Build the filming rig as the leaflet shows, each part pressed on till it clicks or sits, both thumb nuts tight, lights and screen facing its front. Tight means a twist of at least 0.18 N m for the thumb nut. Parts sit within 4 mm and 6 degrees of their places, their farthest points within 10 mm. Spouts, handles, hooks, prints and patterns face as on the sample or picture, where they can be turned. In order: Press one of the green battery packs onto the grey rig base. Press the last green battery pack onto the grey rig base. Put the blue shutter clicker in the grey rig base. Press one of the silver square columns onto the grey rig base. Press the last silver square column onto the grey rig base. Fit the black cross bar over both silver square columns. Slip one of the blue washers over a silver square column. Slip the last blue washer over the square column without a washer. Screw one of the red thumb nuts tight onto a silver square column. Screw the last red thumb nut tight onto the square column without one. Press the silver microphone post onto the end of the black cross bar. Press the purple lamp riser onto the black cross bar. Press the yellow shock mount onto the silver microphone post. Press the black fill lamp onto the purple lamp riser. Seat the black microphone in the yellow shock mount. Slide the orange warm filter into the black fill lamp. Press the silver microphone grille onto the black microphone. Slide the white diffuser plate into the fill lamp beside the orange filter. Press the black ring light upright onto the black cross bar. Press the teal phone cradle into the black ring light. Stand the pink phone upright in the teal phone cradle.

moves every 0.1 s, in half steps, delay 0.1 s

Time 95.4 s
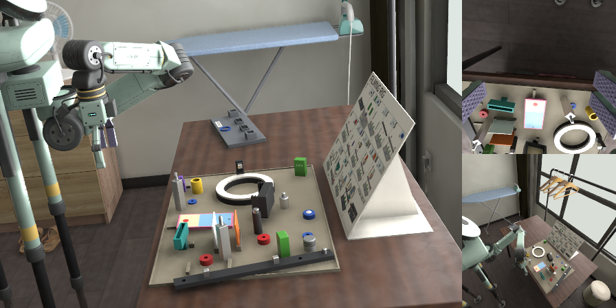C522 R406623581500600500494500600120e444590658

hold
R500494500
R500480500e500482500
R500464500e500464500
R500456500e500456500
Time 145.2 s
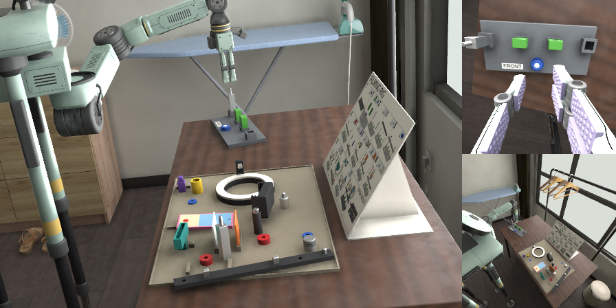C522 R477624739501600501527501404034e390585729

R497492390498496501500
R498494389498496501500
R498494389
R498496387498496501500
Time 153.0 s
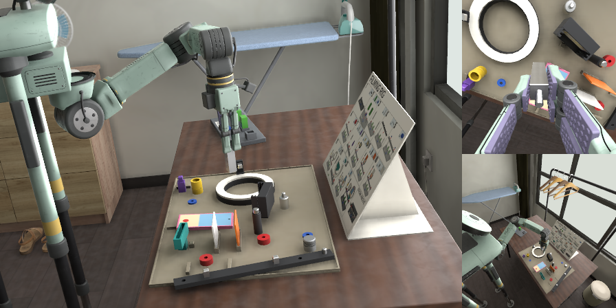C522 R479628600500600500540500408019e451581685

R514504608500504500500
R514506608503504501500
R514506608503506501500
R514506608500506500500e448530565
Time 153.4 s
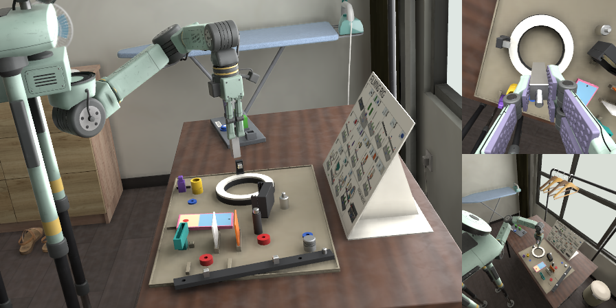C522 R482629624500600500536500407019e440585702

R514506608500504500500e440512557
R514508610502504499500e433492549
R512510611502504499500e437498543
R512512611502504499500e445516540
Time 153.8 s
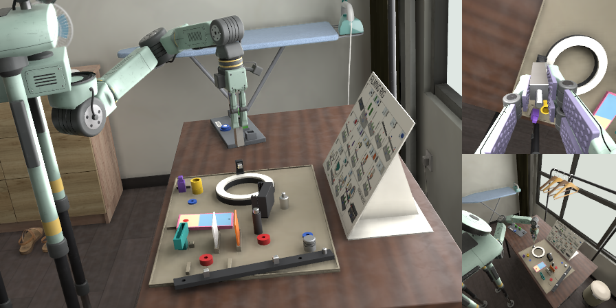C522 R485631648500600500532500405019e427588715

R513512606500506500500e451518534
R513512606500506500500e448496526
R513512606502504499500e450490521
R512514609502504499500
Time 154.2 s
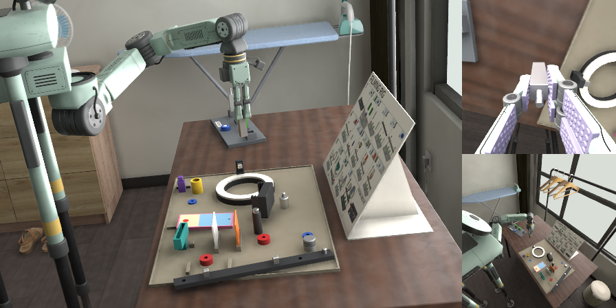C522 R487633672500600499528499404019e414590723

R513516606500504500500
R514518608500504500500
R512520605502506499500
R512522594
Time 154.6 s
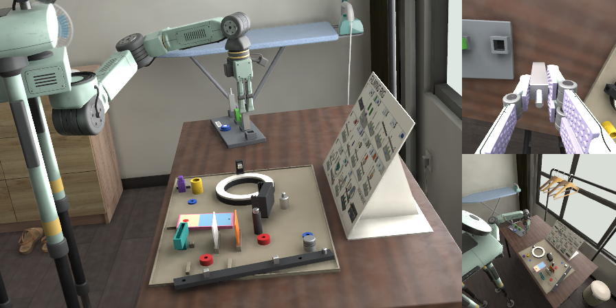C522 R490637697500600499526499403019e407593727

R511524579502504499500
R507524551
R503522520
R501512504
